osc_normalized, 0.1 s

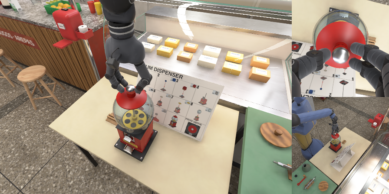R 662 -102 373, 0 0 -100, 11 99 0, 32, tips 0 -28 177, 15 26 178, -15 27 178. Base. Camera 328 -245 709, 65 18 -74, 24 -97 -2

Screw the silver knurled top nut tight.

[0.004, -0.005, -0.005, 0.000, 0.001, 0.278, 0.57, 0.000, 0.000, 0.000, 0.000, 0.000, 0.000, 0.000, 0.000, 0.000, 0.000, 0.000, 0.000]
